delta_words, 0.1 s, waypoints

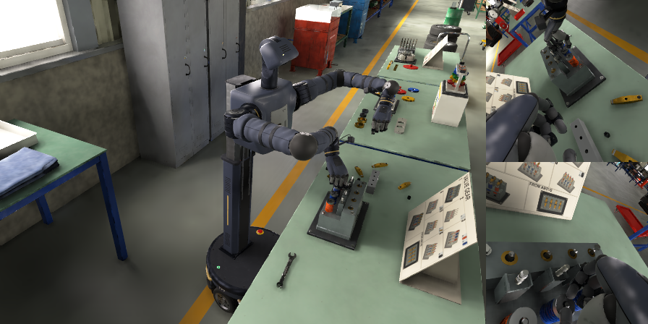R 416 837 1172, 1 100 0, 31 -1 -95, 4, tips 17 33 105, 18 61 107, 6 43 74, -10 40 66, -21 39 60. L 646 735 1481, 0 100 0, 47 0 88, 11, tips 18 -29 106, 17 -66 108, 7 -44 74, -9 -41 66, -21 -39 59. Base. Camera 1823, 1 53 85, 100 -3 0

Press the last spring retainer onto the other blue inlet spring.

R down 14 away 1 tipaway 0 open 1t500500501i499502501m500500500r500500500l500500500 L right 0 tipaway 0 open 1t500500500i499500500m500500500r500500500l500500499 B500500500
